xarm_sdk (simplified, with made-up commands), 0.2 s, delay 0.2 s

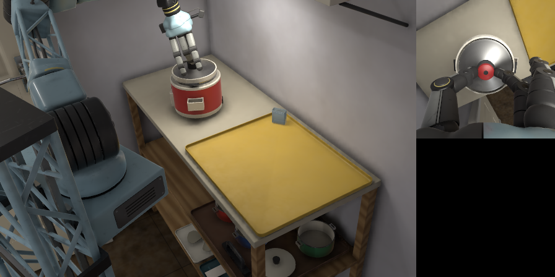R 751 350 225, 17 -21 -96, -76 -65 0, 29, tips 0 -27 175, 30 100 175, 0 25 177, -30 94 176. Camera -299 -736 949, 57 57 -59, 66 -75 -8
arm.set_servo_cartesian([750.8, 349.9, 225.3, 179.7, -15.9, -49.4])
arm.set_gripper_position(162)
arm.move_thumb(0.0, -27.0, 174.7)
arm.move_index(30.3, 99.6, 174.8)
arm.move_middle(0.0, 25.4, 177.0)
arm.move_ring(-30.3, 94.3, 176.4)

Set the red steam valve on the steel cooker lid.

arm.set_servo_cartesian([750.5, 350.2, 225.1, 179.8, -15.9, -49.4])
arm.set_gripper_position(161)
arm.move_thumb(0.0, -28.0, 174.7)
arm.move_index(30.3, 99.5, 174.9)
arm.move_middle(0.0, 25.5, 178.1)
arm.move_ring(-30.3, 94.4, 176.3)
